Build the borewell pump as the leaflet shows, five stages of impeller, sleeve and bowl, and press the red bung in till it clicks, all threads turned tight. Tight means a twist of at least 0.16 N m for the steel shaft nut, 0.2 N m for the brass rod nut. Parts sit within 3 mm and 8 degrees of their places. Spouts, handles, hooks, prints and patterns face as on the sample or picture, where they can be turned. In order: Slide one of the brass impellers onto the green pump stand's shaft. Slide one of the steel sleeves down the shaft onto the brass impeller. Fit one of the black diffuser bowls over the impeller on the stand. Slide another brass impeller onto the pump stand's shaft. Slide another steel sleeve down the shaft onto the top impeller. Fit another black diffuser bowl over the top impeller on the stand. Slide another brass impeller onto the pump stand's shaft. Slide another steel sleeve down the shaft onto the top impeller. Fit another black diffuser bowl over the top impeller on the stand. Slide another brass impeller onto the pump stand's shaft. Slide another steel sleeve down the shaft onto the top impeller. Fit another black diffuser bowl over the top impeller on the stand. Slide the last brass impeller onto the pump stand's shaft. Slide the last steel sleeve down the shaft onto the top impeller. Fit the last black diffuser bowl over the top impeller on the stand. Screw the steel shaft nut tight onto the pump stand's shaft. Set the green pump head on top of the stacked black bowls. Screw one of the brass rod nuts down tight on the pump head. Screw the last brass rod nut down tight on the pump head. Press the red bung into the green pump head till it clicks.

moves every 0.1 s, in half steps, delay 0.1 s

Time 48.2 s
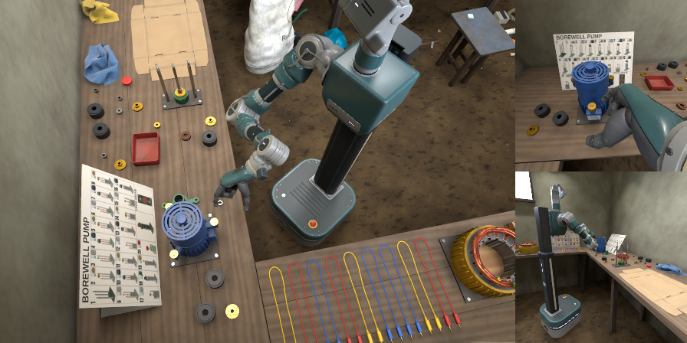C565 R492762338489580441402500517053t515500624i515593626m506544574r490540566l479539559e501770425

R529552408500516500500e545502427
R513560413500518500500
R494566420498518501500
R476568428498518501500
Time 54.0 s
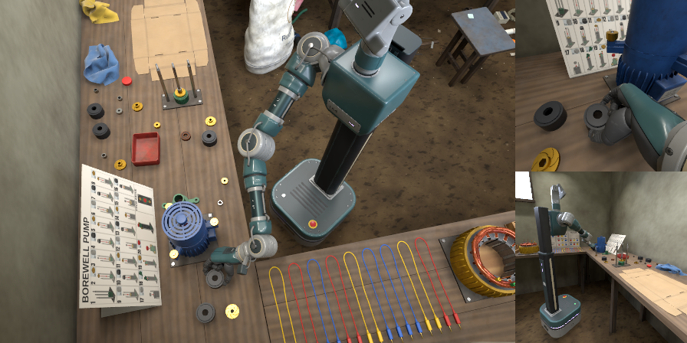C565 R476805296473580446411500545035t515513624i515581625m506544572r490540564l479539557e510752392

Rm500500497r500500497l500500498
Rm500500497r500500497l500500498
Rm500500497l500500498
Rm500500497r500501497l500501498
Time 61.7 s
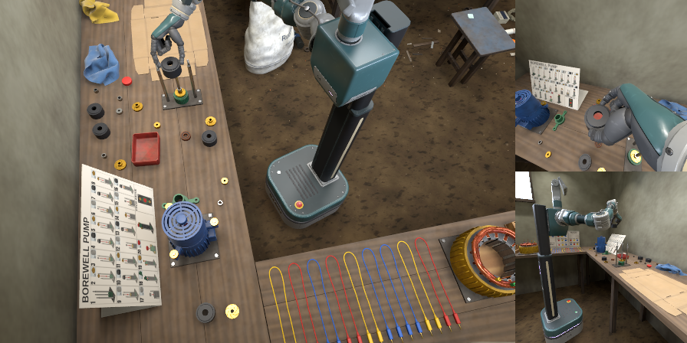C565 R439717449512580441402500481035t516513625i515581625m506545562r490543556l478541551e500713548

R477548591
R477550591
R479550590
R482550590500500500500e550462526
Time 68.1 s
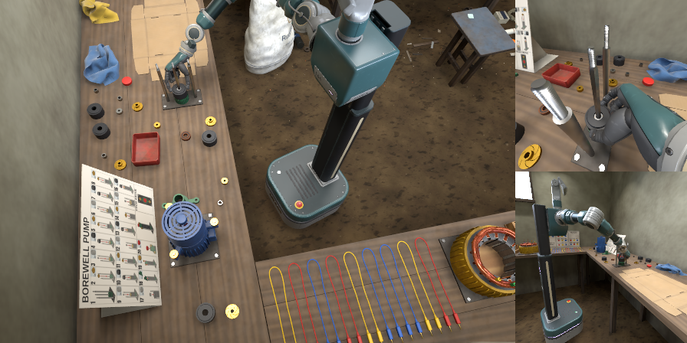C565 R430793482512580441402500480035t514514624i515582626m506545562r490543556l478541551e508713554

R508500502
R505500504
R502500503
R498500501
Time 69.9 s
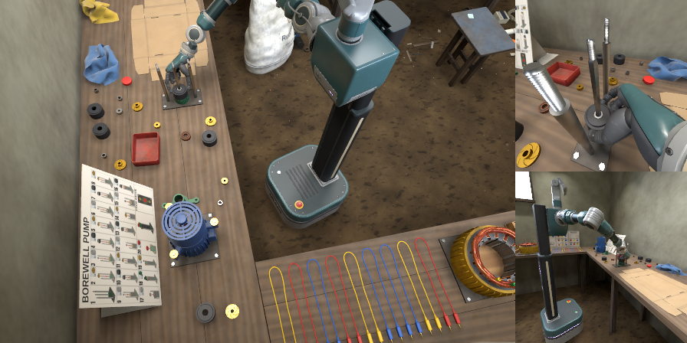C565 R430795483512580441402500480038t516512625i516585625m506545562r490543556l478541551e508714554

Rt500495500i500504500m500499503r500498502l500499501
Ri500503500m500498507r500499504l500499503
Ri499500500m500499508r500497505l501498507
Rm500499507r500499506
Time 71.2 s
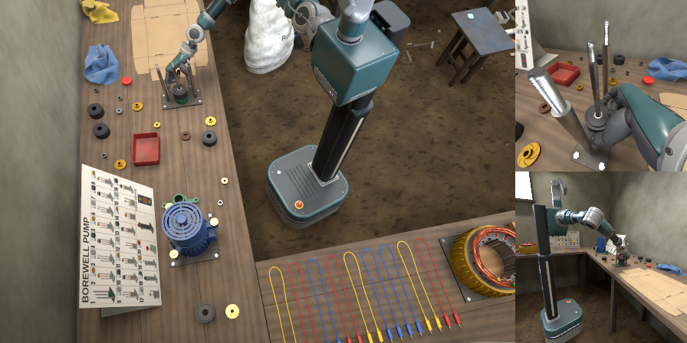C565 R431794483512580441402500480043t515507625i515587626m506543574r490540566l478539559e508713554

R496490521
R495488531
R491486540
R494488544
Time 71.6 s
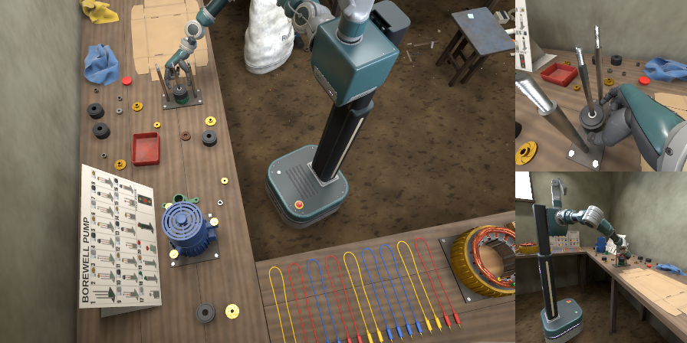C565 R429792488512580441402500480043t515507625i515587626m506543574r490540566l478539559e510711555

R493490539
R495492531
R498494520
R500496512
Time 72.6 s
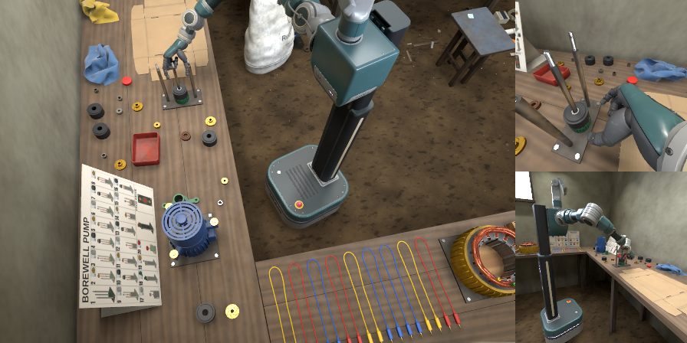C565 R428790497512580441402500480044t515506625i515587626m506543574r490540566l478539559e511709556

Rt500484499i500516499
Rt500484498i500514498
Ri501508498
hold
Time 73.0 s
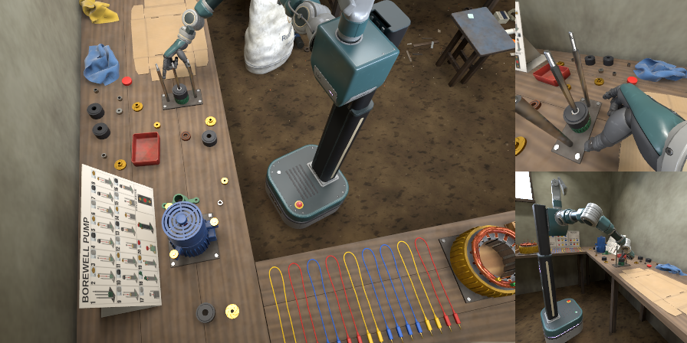C565 R428790497512580441402500480070t515489623i515605624m506543574r490540566l478539559e511709556

hold
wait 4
R493496500t501504501i500499500
R481494500500504500500t500512502i499493501
R463490501501508502500t500516501i499489501
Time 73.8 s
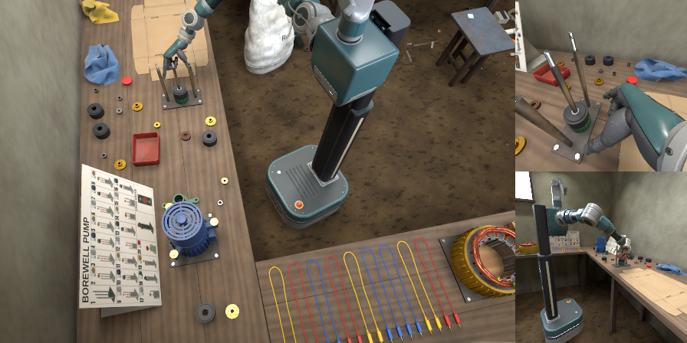C565 R426790498512580441402500480068t515490623i515601625m506543574r490540566l478539559e510711555

R451486504503514501500t500515496i500492500
R444474508504520500500t500512491
R446466511505526501500t501512483i500494491
R470458516507532500500i500491486
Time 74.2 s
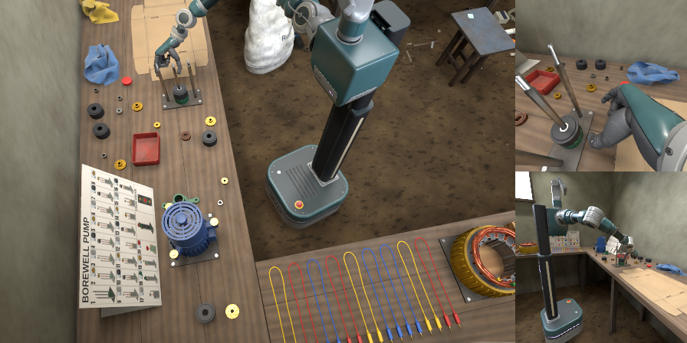C565 R415787499505581442400500491043t515509618i515590626m506543574r490540566l478539559e508713554

R499456517507534500500t501510491i501489483
R529456517507530500500t501511497i502490489
R550462514504526500500t501511499i502490495
R566468509504524500500t500506500i501490499e549450524
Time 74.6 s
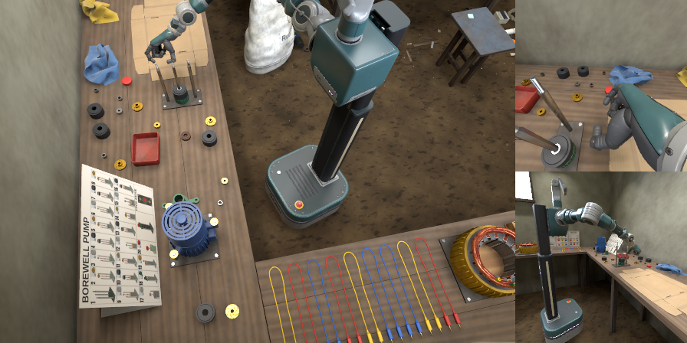C565 R416778503493584446401500513023t517522607i516576608m506543574r490540566l478539559e514704558

R579474504504522500500t500505500i500495500e559456525
R589478500503522501500i500495500
R600486496502520499500t500495499i501498499
R608494489503518498500t500495500i500498500
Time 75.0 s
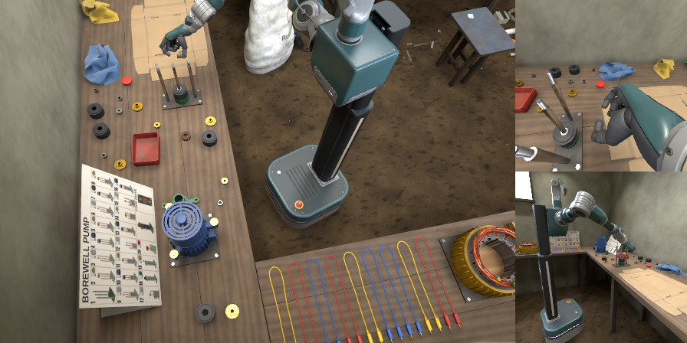C565 R432773504484585450404499529012t517528607i517568608m506543574r490540566l478539559e527696563

R608506477503518498500t500501500i500498500
R603518469503516498500t500503499i500496499m500500499r500500499
R592530454501512497500t500501500i500499500m500501500r500500501
R581538444501510497500t500501499i500499499m500501500r500500501
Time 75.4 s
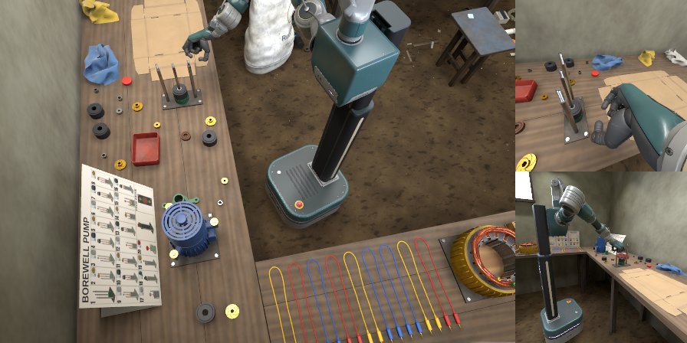C565 R453775500479586454408499540012t517527606i518565607m506543574r490540565l478539559e536696565

R565546430502508499500t501505498i501496498m500500499r500500499l501500499
R551550422502506499500t500501500i500499500m500500501r500500499l501500500
R536556416t501500501i500501501m500500501r500499500
R522560412502502499500t500499501r500500501l500500501
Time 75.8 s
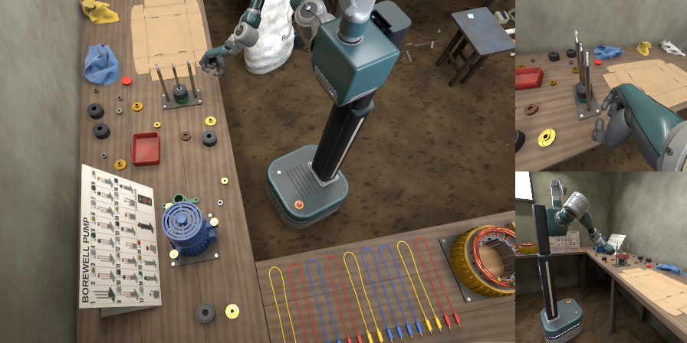C565 R465785486477586455411500545009t517529605i518563607m506543574r490540565l479539559e522705561

R509562410
R501558413
R497550425e420554436
R496540439500498500500e440540443
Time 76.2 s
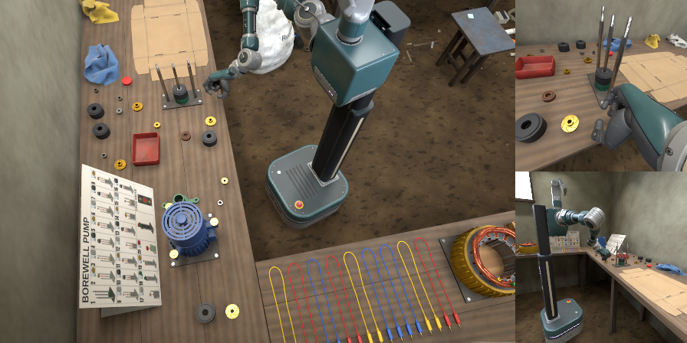C565 R467797468477587456411500546011t517529606i518565608m506544574r490540566l479539560e500719548

R495526456
R500516472
R501506486
hold
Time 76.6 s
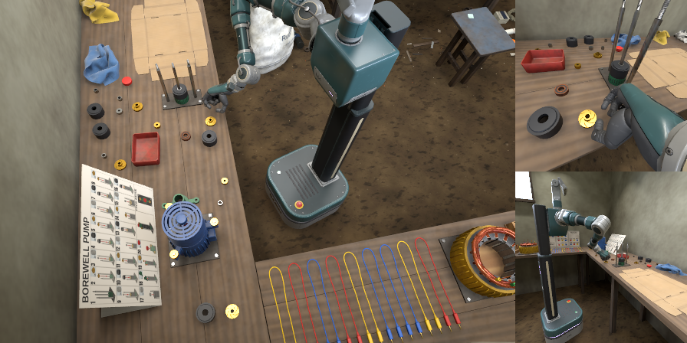C565 R466803459478587455411500545011t517529606i518565608m506544574r490540566l479539560e494723541

hold
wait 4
R501500502
hold
hold
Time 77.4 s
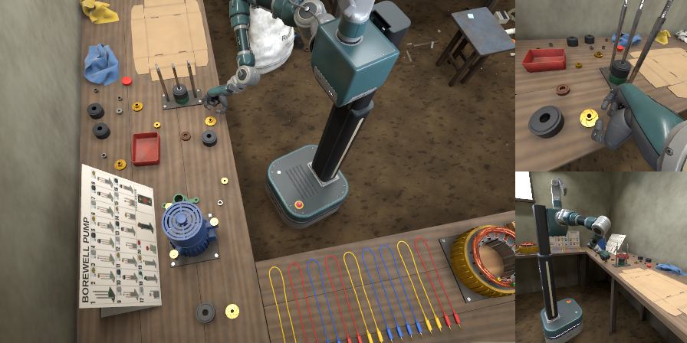C565 R465803459478587455411500545011t517529606i518565608m506544574r490540566l479539560e494723541

hold
R501500497500496500500
R500502496500490500500
R499506494500482500500
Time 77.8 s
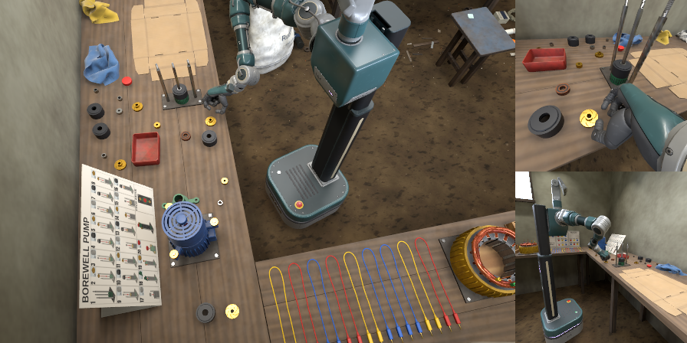C565 R465803459479587455409500542011t517529606i518565608m506544574r490540566l479539560e495723542

R497508490500474500500
R494510487500466500500
R493510485498462501500
R493512485498460501500
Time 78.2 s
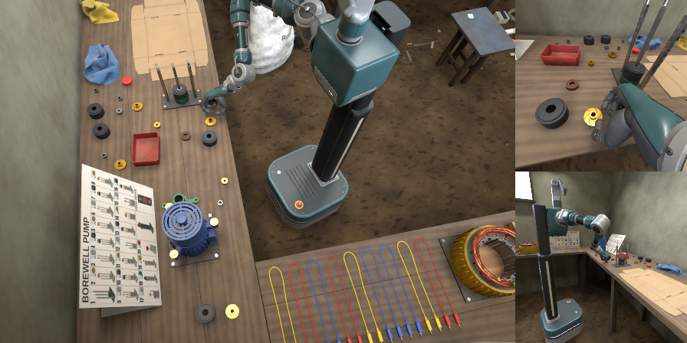C565 R464805457490587451402500521011t517529606i518565608m506544574r490540566l479539560e497721544

R495512484500460500500
R494514487500466500500
R496516489500472500500
R498518492500480500500
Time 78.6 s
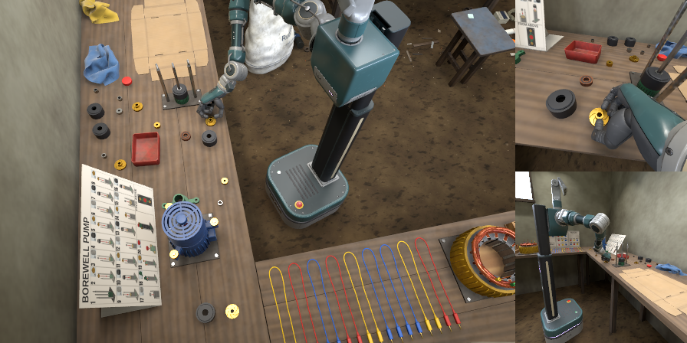C565 R463809454502587450400500496011t517529606i518565608m506544574r490540566l479539560e498720545

R501516495500488500500
R503514498
R502508499
R501504497
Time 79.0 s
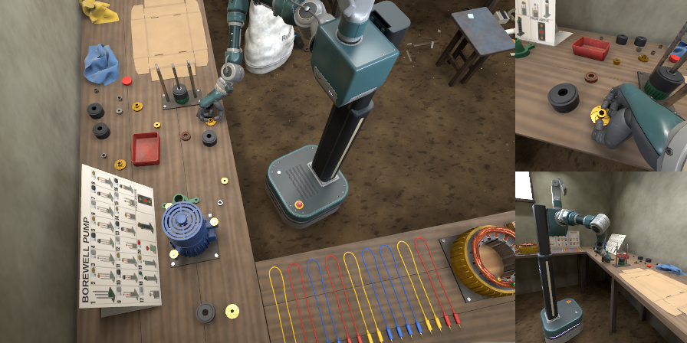C565 R463812453505587451400500491011t517529606i518565608m506544574r490540566l479539560e497721544

Re495496496
hold
hold
hold
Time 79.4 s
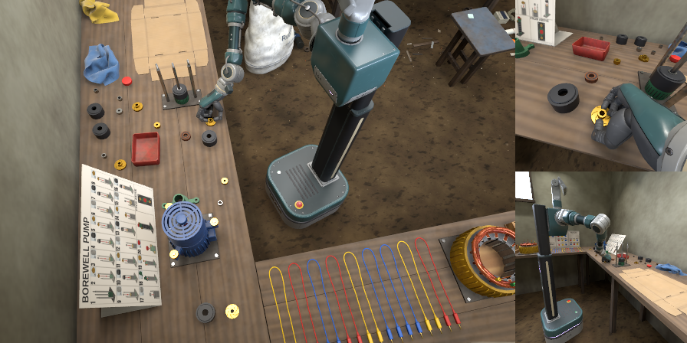C565 R463812453505587450400500491011t517529606i518565607m506544574r490540566l479539560e496720544

R503502501
R503504501i499500500
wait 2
R503502501t500505501i500496501
R501500502
Rt500504500i501496500
Rt500502500i501495500
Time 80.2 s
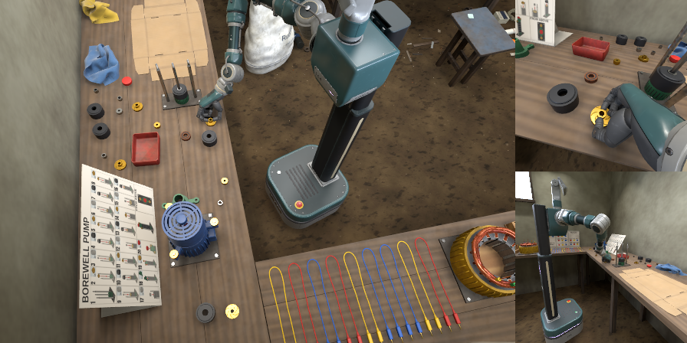C565 R462812453505587450400500491005t518533607i518562608m506544574r490540566l479539560e496720544

Rt500497500i501495500
Rt500499499i500498499r500500499
R503500498t500503498i500497498m500500497r500500497l500500498
Rt500508496i500496497
Rm500500497r500500497l501500497
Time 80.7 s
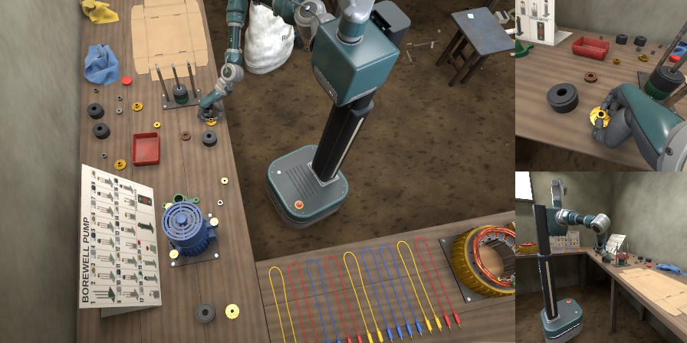C565 R462812453505587450400500491005t518532606i518559607m506544573r490540565l479539559e496720544

R502496499t500506498i501495498m500500497r500500497
R502490499t500503499i501497499m500500497r500500497l501501497
R499478498m500500497r500500497
R495464496m500500497r500500497l500500498
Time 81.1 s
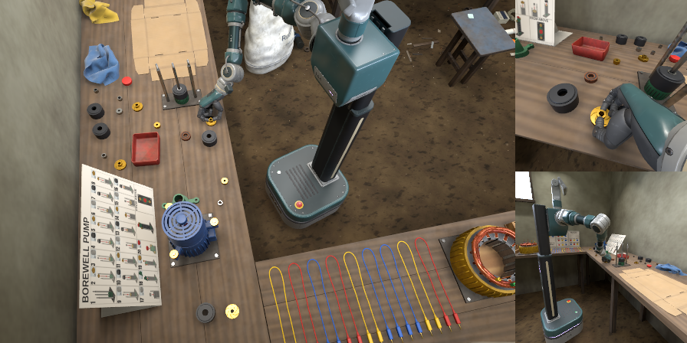C565 R462811453505587451400500491004t518533606i518560608m506544569r490540561l479540555e497720544

R484448489m500500497r500501498l500500498
R474436483i500496498m500500497
R461424477498498501500t500504499i500495498r499501498
R450418474t501505498m500501498l500501499
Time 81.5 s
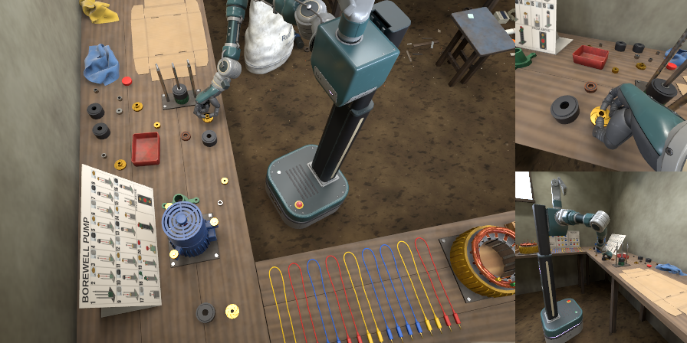C565 R458800451505587450400500491004t518533606i518560608m506544565r491541559l479540553e498715546

R442412474500498500500i501494497m500501498l500501498
R441408479t501506497i502493496r500501498
R448404491500496500500t501507497i502492496l500501499e500468504
R455404506t500507497m500500499r500501499l500501499
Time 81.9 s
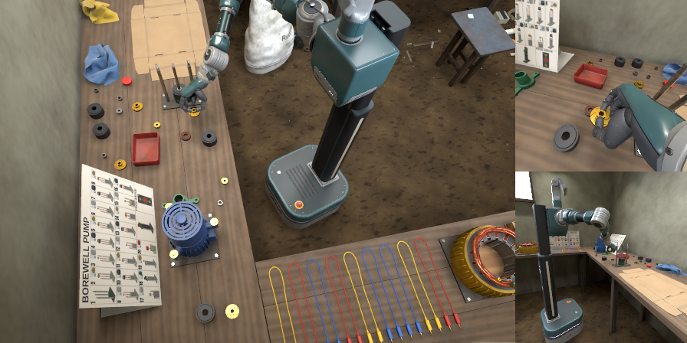C565 R446782447506587450401500489004t518533606i519560608m506545563r490542557l478541552e497710546

R466402525501496502500t500508497r500501499
R477404539500496500500
R486408555500496500500
R491416566500496500500
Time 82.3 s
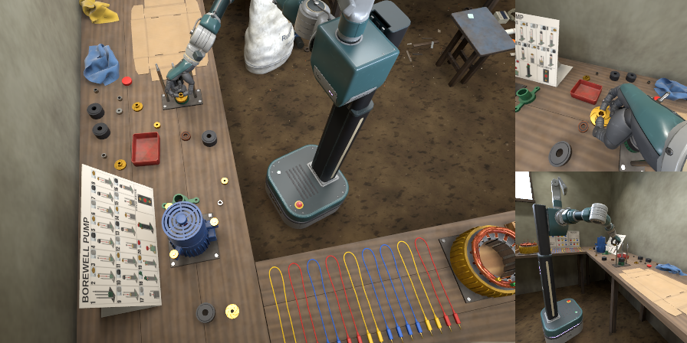C565 R439762453507587450401500487004t518533606i519560608m506545563r490543556l478542551e504707552

R495424578500496500500
R498432585500496500500
R495446592500496500500e560520529
R490462592500494500500e552522525
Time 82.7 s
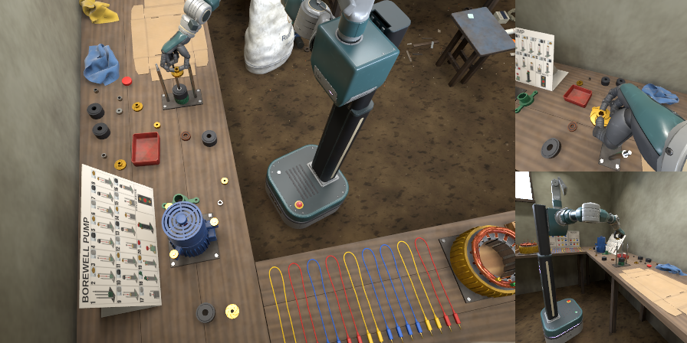C565 R438747470508587451401500484004t518533606i519560608m506545563r490543556l478542551e516709559

R482488586500494500500e535516516
R475510575e521508508
R472526559501496502500e509504504
R474532542e500500500
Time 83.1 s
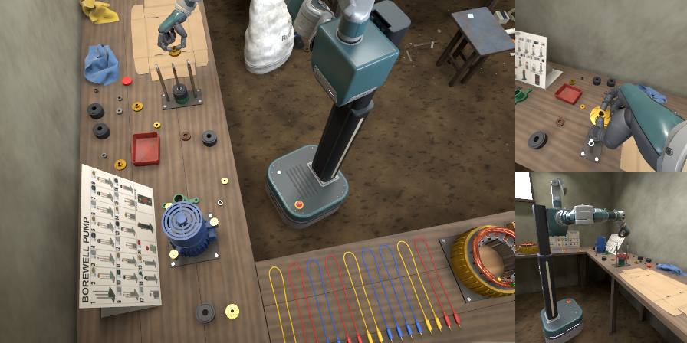C565 R433746487510586451402500481004t518533606i519560608m506545563r490543556l478542551e522711561

R481530523e493500497
R489522509
R497510502
hold
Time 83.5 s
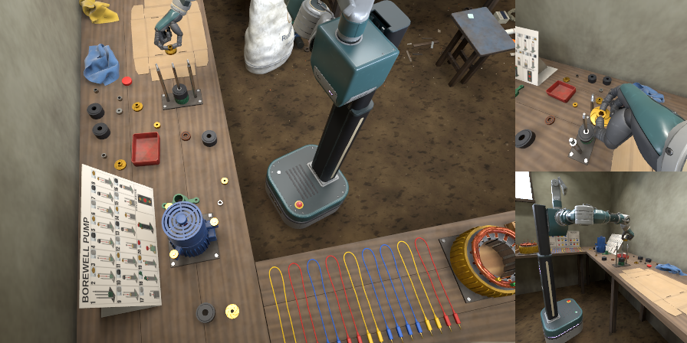C565 R429752492510587451402500480004t518533606i519560608m506545563r490543556l478542551e521711561

R502496499500500500500
hold
Rt502507497i501491495
hold
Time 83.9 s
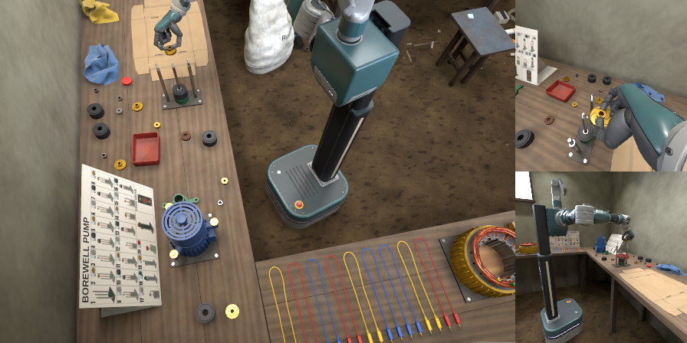C565 R429751492510587451402500480004t518533606i519560608m506545563r490543556l478542551e520711561

hold
hold
hold
R505498497
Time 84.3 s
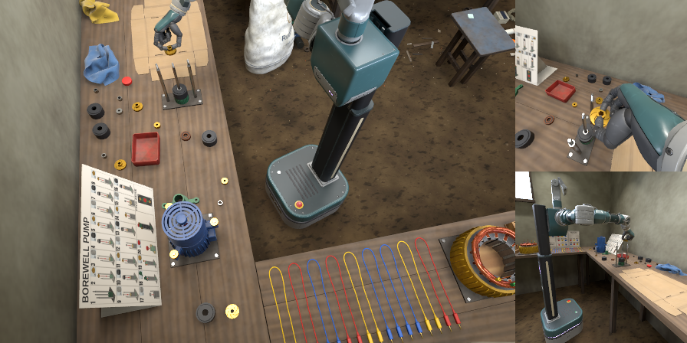C565 R429751492510587451402500480004t519533606i519559608m506545563r490543556l478542551e520711561

hold
hold
hold
R505500492500498500500
R506500483
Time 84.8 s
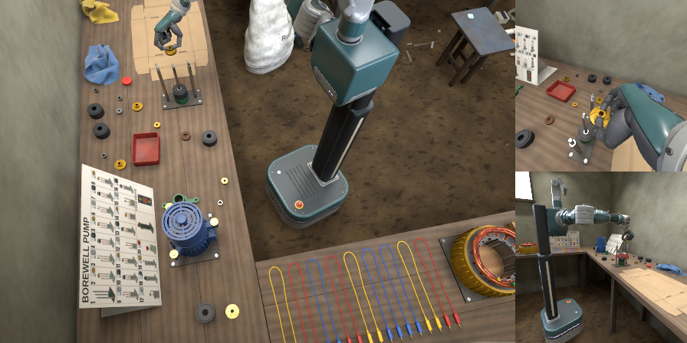C565 R429751492510587451402500480004t519533606i519559608m506545563r490543556l478542551e520711561

R508502467
R512504458
R512510458500498500500
R508512467
